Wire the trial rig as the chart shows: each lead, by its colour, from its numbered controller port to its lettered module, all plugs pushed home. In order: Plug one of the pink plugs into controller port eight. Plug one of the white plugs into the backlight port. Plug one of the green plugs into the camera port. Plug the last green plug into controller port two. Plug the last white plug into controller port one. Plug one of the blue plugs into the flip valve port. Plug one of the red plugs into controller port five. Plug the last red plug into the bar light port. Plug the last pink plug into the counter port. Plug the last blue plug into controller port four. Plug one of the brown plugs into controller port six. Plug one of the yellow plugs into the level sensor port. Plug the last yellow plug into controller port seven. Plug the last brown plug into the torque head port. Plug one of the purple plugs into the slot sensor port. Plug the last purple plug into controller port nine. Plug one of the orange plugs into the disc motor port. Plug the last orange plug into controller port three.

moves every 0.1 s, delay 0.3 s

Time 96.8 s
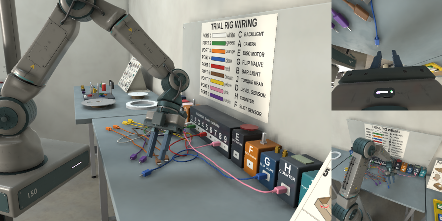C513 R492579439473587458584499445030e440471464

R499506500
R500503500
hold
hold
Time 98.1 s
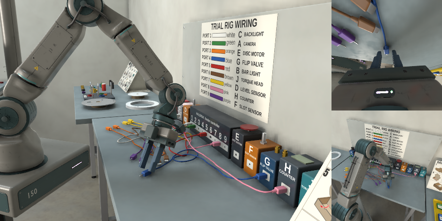C513 R487590442467587462575500434030e445474465

R499503500500500500470
hold
hold
R500503499
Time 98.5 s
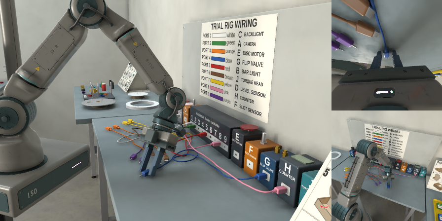C513 R487592442467587462575500434030e447475466

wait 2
R499493499
R499480499
R499464500500498500500
R500457503500495500500
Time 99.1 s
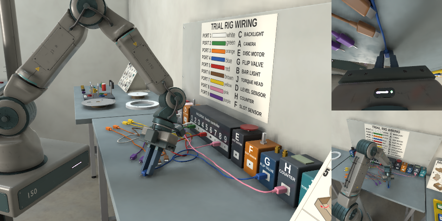C513 R487592443467587462575500434015e447475466

R503461508500490500500
R506472513500484500500
R511486519500477500500
R514497524499472500500
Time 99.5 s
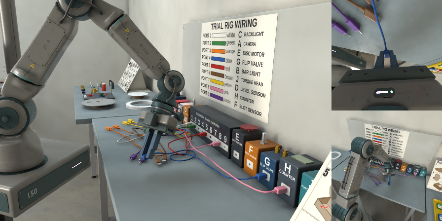C513 R487577443470587461579500438015e439470465

R516502527499468500500
R516503529500467500500
R517503529500467500500
R517503530500467499500e495499503
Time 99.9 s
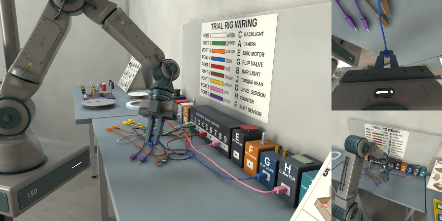C513 R492572452485586452595500469015e433466467

R518503531500467499500
R517502531501467500500
R517503532501467500500
R518503532500467500500
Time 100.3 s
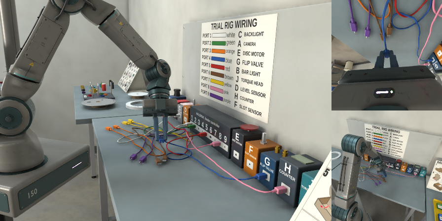C513 R499574465509586450599500517015e430466471

R518502533500467499500
R518502533500467499500
R517502533500467500500
R517503534500467500500
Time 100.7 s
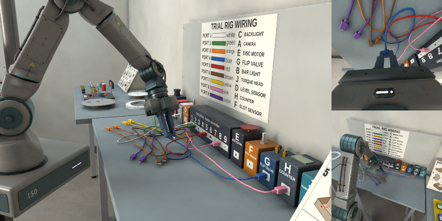C513 R506575478530586460579500561015e429465472

R517503535501467500500
R516502534501467500500
R516502534501467500500
R516503535500467499500
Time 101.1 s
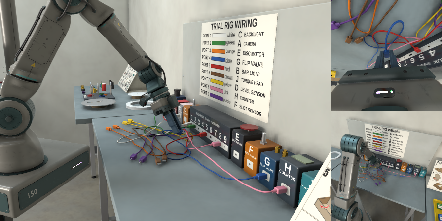C513 R514576492545586478542501591015e430466472

R516507533500469499500
R516510529501473500500
R517513523501480500500
R517514517501487500500
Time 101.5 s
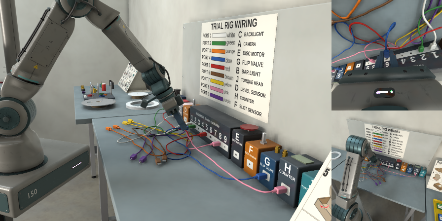C513 R520577507550586502495501600015e434468470

R514512512500493500500
R511509506
R507505503
R505501501
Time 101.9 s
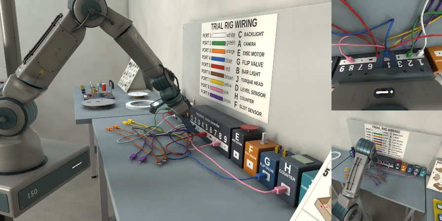C513 R527583516548587515470500595015e444474466

R502500500
hold
hold
R500500500
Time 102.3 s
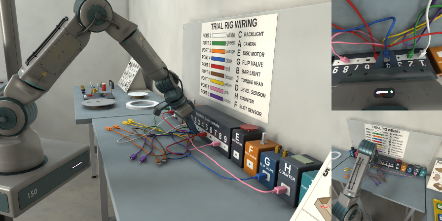C513 R530585517548587515469500595015e448477467

hold
hold
hold
hold
R500500501
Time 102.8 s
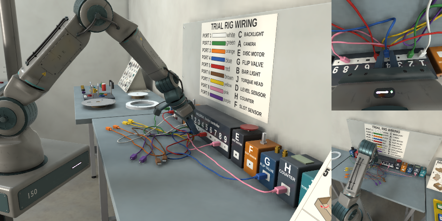C513 R530585517548587515469500595015e448477467

R500500503500499500500
R503500503
R506500503
R506501502
R505501501
R505501501
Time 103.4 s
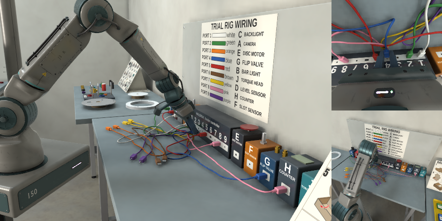C513 R531585518547587516468500595015e449478467

R507500502
R508500503
R511499504
R511499504
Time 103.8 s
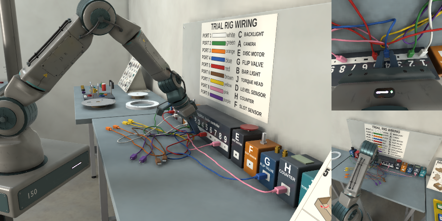C513 R533585519547587515468500595015e451479467

R512499505
R509499504
hold
hold
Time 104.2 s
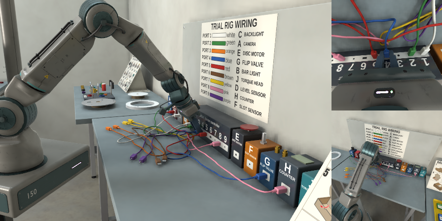C513 R535585519546587515469500595015e453481466

R505499502
R502499501501500498514
R501499501501500498512
hold
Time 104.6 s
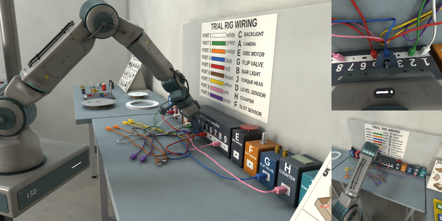C513 R535585519546588515469501595015e453481466

hold
R499499500
R497496499e498497495
R493491497
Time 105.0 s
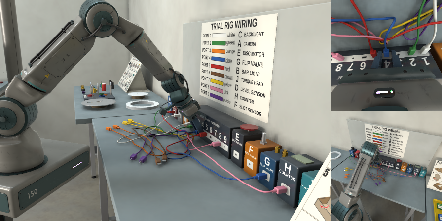C513 R535585520547587515469500595027e452481467

R489485494500501500500
R486481492500504500500
R484484486500509500500
R483488480500515500503
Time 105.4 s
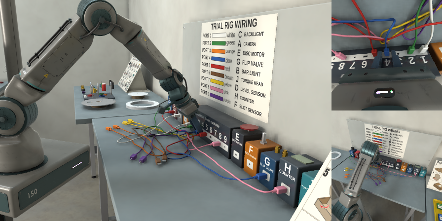C513 R534583519548587516469500595027e451479466

R482495473500522500500
R481499468500528500500
R480502465500531500500
R479502464500532501500
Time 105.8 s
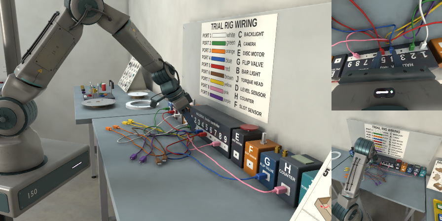C513 R527576512550586508485500599030e442472466

R479501464500532501500
R479501464499532501500
R478502465499532500500e495497501
R478502465500531500500e497498499
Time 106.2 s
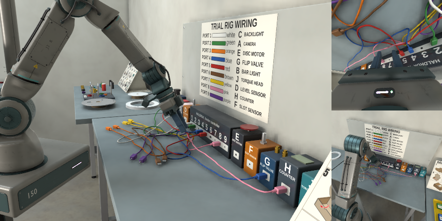C513 R518577498548587486529499596030e433468472

R477502464500531500500
R477502466500532501500
R477502467500531501500
R478502468500530501500
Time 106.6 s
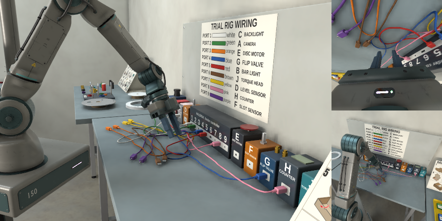C513 R509577483537587467568499573030e430466473

R481504473499525500500
R486507480499519500500
R491510488500512501500
R495510493500507501500
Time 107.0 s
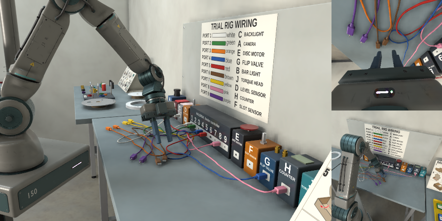C513 R500578469519587454593499537030e430465472

R498508497500503500500
R499506500
R500503500
hold
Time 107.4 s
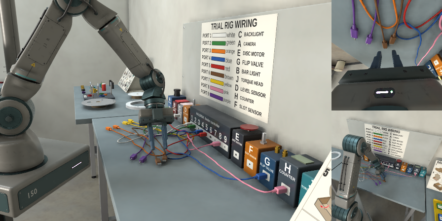C513 R496582464511587451598500521030e432467472

hold
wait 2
R498505506508498502490
R495510512517497504482
R493512514521496505500
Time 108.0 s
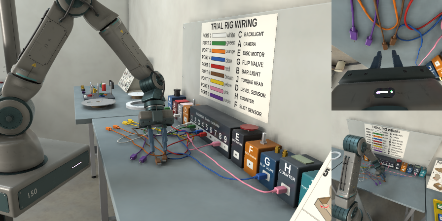C513 R496583464511587451598500522030e433467473

R494512514520496505500
R497513510513497504500
R499513504
R499512501
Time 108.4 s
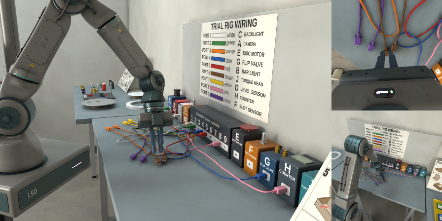C513 R494587468508595469597500525012e432466467

R499510500
hold
R500503500500500500488
hold
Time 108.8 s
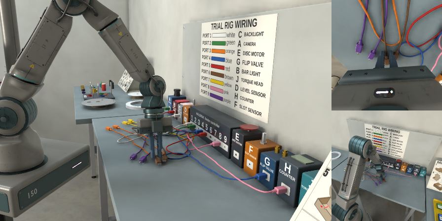C513 R493592471506598480596500528012e435467464

hold
hold
hold
hold
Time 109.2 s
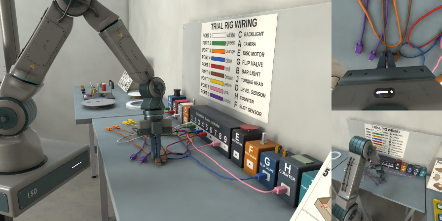C513 R493593471506598480596500528005e436468464

R500499500
R498496499
R495496498500503500500
R492497498500506500500
R492501498500507500500
R493503498500507500500
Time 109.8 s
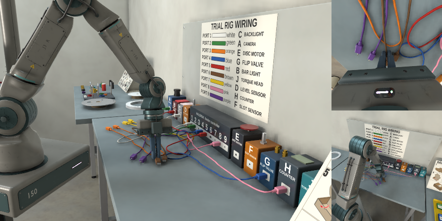C513 R493592471506598480596500528005e435467464

R496503499
R499503500500501500514
R500502500500500500510
hold
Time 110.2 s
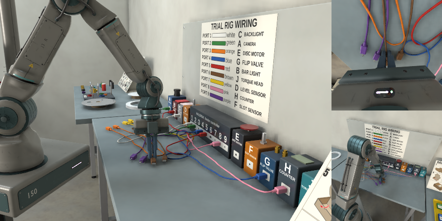C513 R490592470504598480598500519005e434467465

hold
R500499499
R500491499
R502482500499501500508
